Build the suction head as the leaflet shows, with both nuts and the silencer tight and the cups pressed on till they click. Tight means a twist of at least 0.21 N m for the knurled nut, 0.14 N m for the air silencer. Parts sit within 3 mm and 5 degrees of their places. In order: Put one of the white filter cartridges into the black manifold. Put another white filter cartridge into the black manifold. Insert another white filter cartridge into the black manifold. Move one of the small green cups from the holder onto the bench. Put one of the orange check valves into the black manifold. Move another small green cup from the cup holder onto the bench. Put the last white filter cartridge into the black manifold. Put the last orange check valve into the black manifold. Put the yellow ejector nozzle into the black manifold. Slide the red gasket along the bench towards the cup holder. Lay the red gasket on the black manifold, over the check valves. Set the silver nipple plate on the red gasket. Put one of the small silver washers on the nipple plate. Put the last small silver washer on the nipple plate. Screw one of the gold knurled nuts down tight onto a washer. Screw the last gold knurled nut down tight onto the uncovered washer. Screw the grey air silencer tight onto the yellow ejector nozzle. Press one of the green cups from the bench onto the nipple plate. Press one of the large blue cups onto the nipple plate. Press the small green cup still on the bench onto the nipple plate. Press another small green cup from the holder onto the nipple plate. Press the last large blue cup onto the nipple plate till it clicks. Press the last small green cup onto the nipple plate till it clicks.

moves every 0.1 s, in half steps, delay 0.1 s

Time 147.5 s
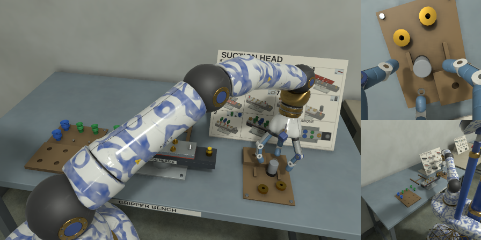C536 R571646408491598481442511581074t500455647i539522647m461523646e511569375

R499510502
R499510502
R500510500
R500510500
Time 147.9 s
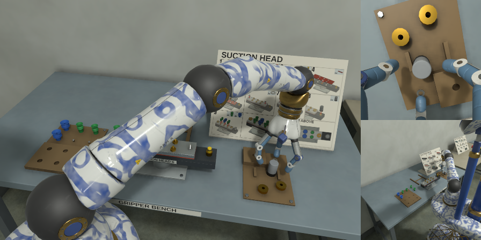C536 R571648408491598480441511580074t500455647i539522647m461523646e511569376

R500510500
R500510500
R500510500
R500510500
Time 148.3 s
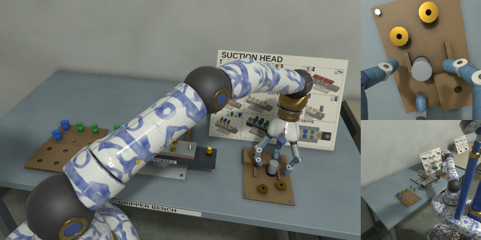C536 R571650408491598480441511580074t500455647i539522647m461523646e511570376

R500510500
R500498500
Rm499500501
hold
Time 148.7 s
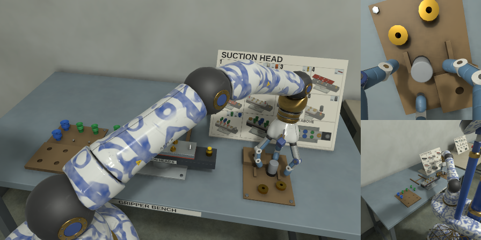C536 R571651408491598481441510580073t500455647i539522647m462522646e512571376

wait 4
R500502500
R500504500
R501504498
R503504500
R506502499m499500500
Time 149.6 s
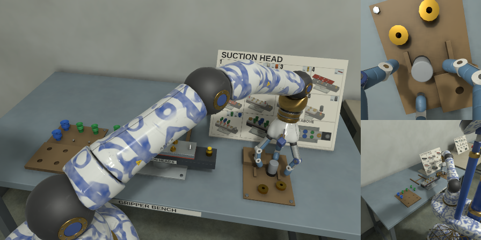C536 R571651409491598481441510580073t500455647i539522647m462522646e512571376

R507502500
R507502500m497500500
R507502500
R509502501m497501501
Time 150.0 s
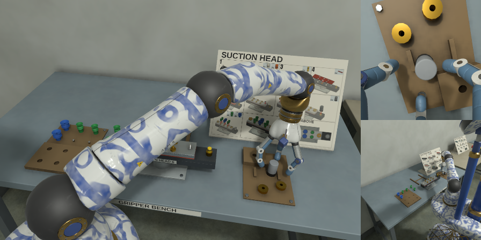C536 R573651409491598481441510580073t500455647i539522647m462522646e512573376

R509502501m497501501
hold
R503504500
Rm496501501
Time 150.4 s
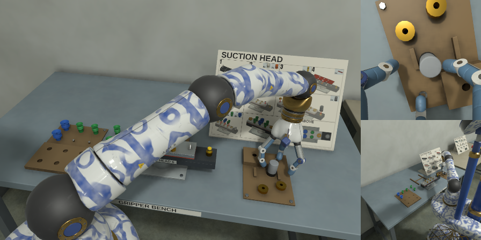C536 R574651409491598481441510580073t500455647i539522647m462522646e513575376

Rm496501501
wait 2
R502504501m495501501
R504504501
hold
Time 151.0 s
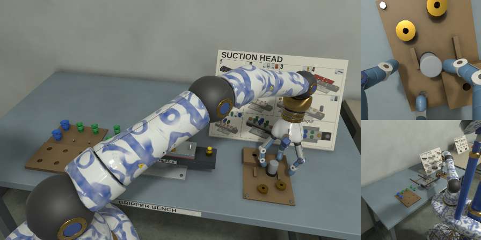C536 R574651409491598481441510580073t500455647i539522647m462522646e514576376

R503504500m495502501
Rm494502501
R500502500
R500500500
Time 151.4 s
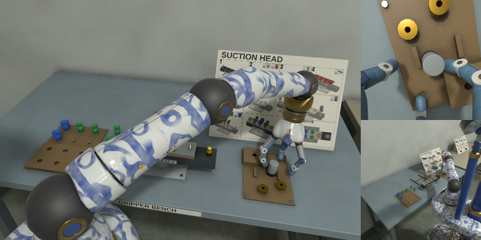C536 R575651409491598481442510580073t500455647i539522647m462522646e514577376

R500496500m494502501
R500488500
R500480500
R500478500m502500500
